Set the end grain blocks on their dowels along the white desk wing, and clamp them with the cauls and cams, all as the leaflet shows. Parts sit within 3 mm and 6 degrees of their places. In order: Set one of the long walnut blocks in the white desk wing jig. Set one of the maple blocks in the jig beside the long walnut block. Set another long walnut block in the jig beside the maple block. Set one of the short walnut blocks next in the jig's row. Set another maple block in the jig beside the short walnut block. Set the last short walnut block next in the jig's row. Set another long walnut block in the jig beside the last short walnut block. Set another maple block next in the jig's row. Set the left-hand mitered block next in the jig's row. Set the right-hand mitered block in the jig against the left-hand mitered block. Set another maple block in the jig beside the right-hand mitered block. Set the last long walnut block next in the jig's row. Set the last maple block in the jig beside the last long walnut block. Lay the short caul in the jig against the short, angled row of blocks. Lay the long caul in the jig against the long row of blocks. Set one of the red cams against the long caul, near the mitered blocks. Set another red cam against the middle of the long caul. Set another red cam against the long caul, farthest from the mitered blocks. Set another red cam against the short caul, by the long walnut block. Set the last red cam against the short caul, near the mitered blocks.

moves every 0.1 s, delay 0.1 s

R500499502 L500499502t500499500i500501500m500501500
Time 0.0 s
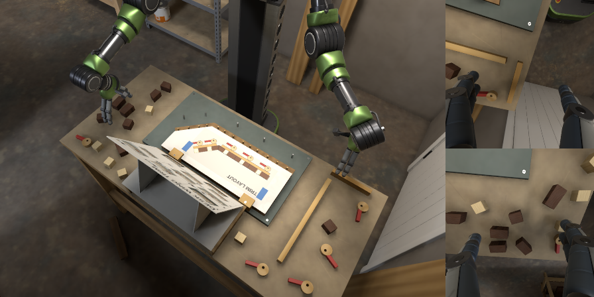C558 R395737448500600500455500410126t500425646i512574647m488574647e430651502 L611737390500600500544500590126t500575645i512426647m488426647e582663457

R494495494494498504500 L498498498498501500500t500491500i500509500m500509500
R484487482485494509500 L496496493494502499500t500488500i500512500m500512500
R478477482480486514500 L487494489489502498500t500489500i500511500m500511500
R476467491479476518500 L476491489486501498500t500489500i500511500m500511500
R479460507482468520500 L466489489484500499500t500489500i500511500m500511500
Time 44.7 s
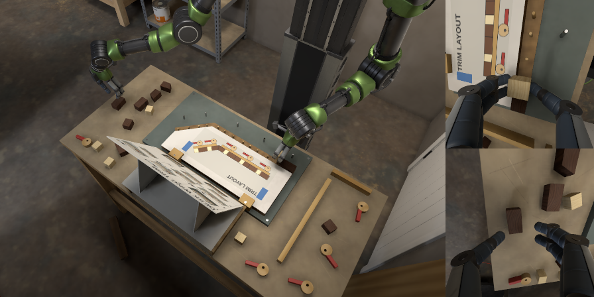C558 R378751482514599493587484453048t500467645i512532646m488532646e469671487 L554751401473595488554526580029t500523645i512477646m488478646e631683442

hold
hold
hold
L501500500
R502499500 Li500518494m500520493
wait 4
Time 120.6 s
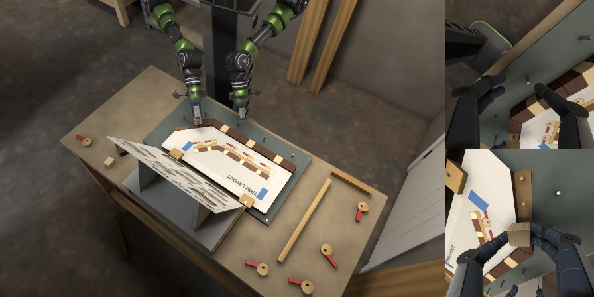C558 R473751446504596474486526595029t500477644i512523646m488524646e431686554 L517753452501600501515501401048t500533645i512469646m488468646e569673530

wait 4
R499500501 L499500500
hold
hold
hold
R499501500502501500500
R499503500504501501500
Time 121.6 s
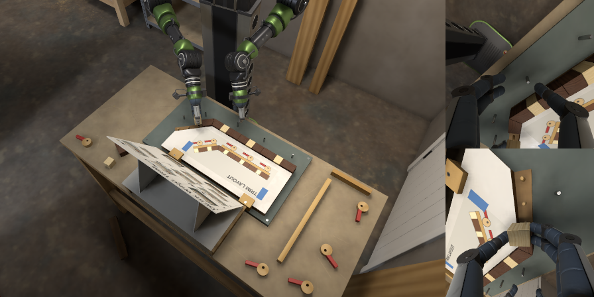C558 R473751446504596474485526595029t500477644i512523646m488524646e431686554 L516753452501600501515501401048t500533645i512469646m488468646e569673530

R499504500506502501500
R500505500506502502500
R500508501t500522492
R501510500
R501512500501500500500
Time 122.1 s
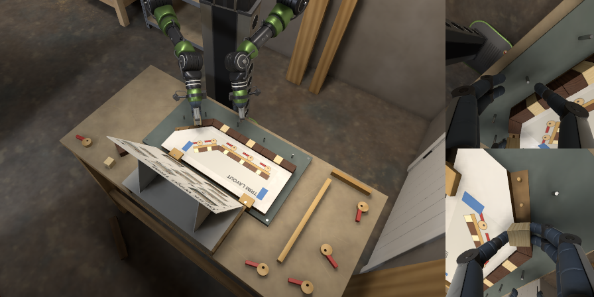C558 R472753446502598480487520597029t500477644i512523646m488524646e433686551 L516753452501600501515501401048t500533645i512469646m488468646e569673530

R502512500
R502511500
R502509500
R501506499
R501505500
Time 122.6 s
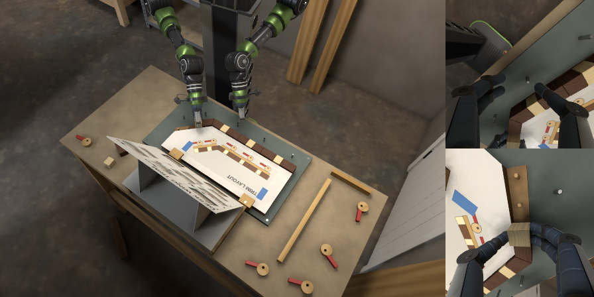C558 R473757446502598481487519597029t500477644i512523646m488523646e433686549 L516753452501600501515501401048t500533645i512469646m488468646e569673530

R500506500
R500506500
R499506500
hold
hold
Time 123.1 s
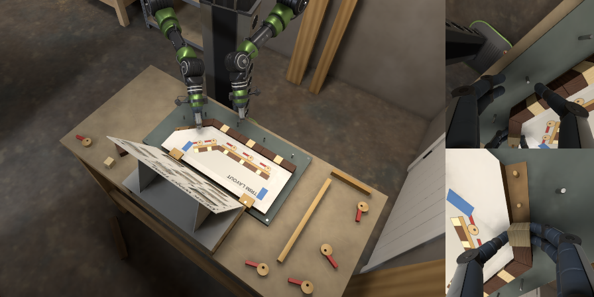C558 R473760446502598481487519597029t500477644i512523646m488523646e434686548 L516753452501600501515501401048t500533645i512469646m488468646e569673530

hold
R500501501
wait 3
Rt500511497i500488496m500488496
Rt500501500i500499500m500499500
Rt500498500i500501500m500501500
R499498500t500497500i500503500m500503500
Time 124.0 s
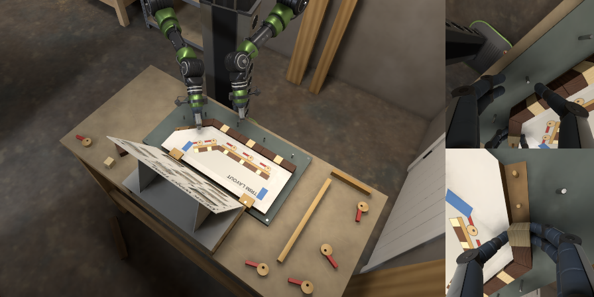C558 R473760446502598481487520597030t500477644i512524646m488524646e434686549 L516753452501600501515501401048t500533645i512469646m488468646e569673530

R499488500t500496500i500503500m500503500
R499478500t500493501i500507500m500507500
R496473499500502500500t500493501
R488475497501504500500
R470483491501511501500
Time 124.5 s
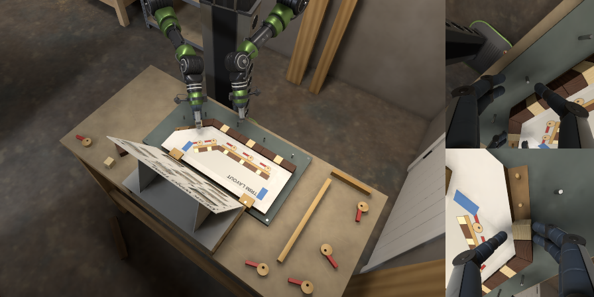C558 R473755445502598481487519597044t500469645i512530647m488530647e433686550 L516753452501600501515501401048t500533645i512469646m488468646e569673530

R451491484501518501500t500498500
R432496478501526501500i500501500
R419498474500531501500
R411499471500534501500
R408499470499535502500
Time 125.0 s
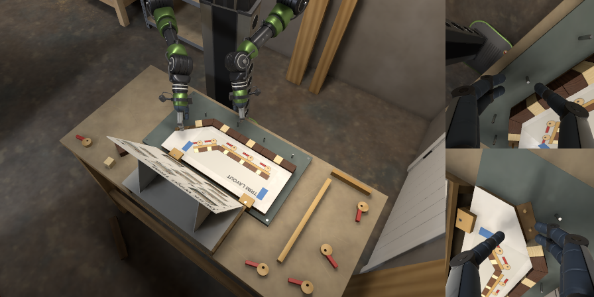C558 R455751440497598482510518598049t500466645i512532647m488532647e435686549 L516753452501600501515501401048t500533645i512469646m488468646e569673530

R406500471499535502500
R407499470498535503500
R408499471498535503500
R412499472497535503500
R421499475496535504500
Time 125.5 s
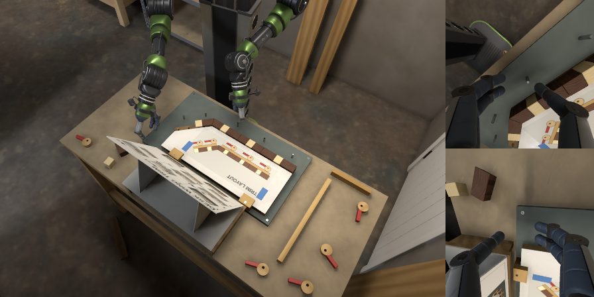C558 R420751428489598485552519583049t500466645i512533647m488532647e436686537 L516753452501600501515501401048t500533645i512469646m488468646e569673530

R433499479495533504500
R451499485496528504500
R468498491497521503500
R482498495498514502500
R491499498498508501500
